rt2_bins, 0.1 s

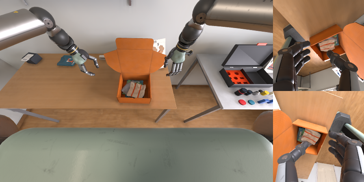R 532 -203 1181, -3 14 -99, -94 -34 -2, 52, tips 0 -36 145, 23 34 146, 0 34 147, -23 34 147. L 557 293 1152, -1 -33 -94, 84 -52 17, 43, tips 0 31 145, 23 -30 147, 0 -30 147, -23 -29 147. Base. Head 0 60. Camera 122 1 1621, 49 0 -87, 0 -100 0

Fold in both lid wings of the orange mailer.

0 139 128 130 131 129 123 149 128 128 128 128 128 128 128 128 128 128 128 128 138 127 132 125 131 135 164 128 129 128 128 127 128 128 127 128 128 128 128 128 128 128 128 128
